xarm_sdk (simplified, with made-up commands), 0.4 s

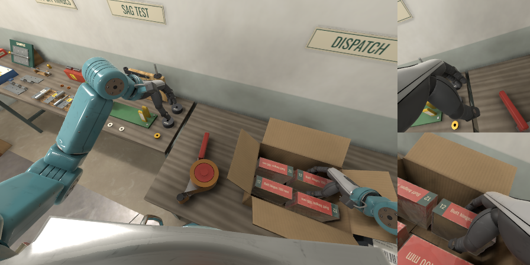R 320 -373 57, 11 38 -92, 95 -30 -1, 55, tips 15 11 124, 21 82 126, 4 81 125. L 480 133 227, -5 -39 -92, -100 3 4, 59, tips 15 -10 125, 21 -84 126, 4 -84 125. Base. Head 5 54. Camera 117 6 605, 58 5 -81, 8 -100 0
right.set_servo_cartesian([320.0, -372.6, 57.1, -179.4, -23.3, 72.2])
right.set_gripper_position(490)
right.move_thumb(14.6, 11.2, 124.3)
right.move_index(20.7, 82.5, 125.6)
right.move_middle(4.0, 80.6, 125.2)
left.set_servo_cartesian([480.1, 133.3, 226.9, 177.5, -23.2, -90.8])
left.set_gripper_position(526)
left.move_thumb(15.0, -9.8, 124.5)
left.move_index(20.9, -83.9, 125.8)
left.move_middle(4.3, -84.5, 125.4)
base.move(0.0, 0.0, 0.0)
head.move(4.7, 54.4)

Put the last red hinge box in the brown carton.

right.set_servo_cartesian([319.8, -374.5, 82.8, -179.5, -23.2, 72.3])
right.set_gripper_position(508)
right.move_thumb(14.7, 11.4, 124.3)
right.move_index(20.7, 83.1, 125.5)
right.move_middle(5.1, 85.2, 125.1)
left.set_servo_cartesian([480.1, 133.4, 226.9, 178.1, -23.1, -91.5])
left.set_gripper_position(531)
left.move_thumb(15.1, -9.4, 124.5)
left.move_index(20.8, -84.2, 125.8)
left.move_middle(4.3, -84.2, 125.5)
